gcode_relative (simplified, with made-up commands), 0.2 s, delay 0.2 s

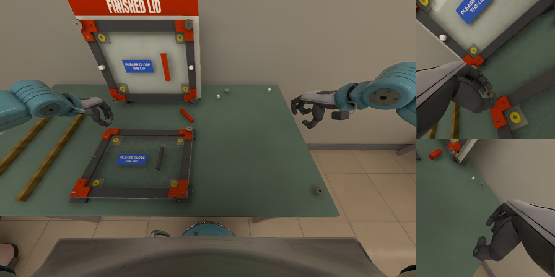R 493 -317 140, 0 0 -100, 95 31 0, 19, tips 17 24 106, 17 71 108, 6 44 74. L 536 402 86, 1 0 -100, -99 -12 -1, 18, tips 14 -31 124, 24 -64 125, 6 -63 125. Base. Head 0 55. Camera 160 0 500, 57 0 -82, 0 -100 0

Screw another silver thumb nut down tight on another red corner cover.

T1 G91 G1 X0.0 Y0.0 Z0.0 A0.0 B0.0 C0.0 S18.6
T2 G91 G1 X-1.1 Y3.1 Z-7.3 A0.0 B0.0 C0.0 S2.6
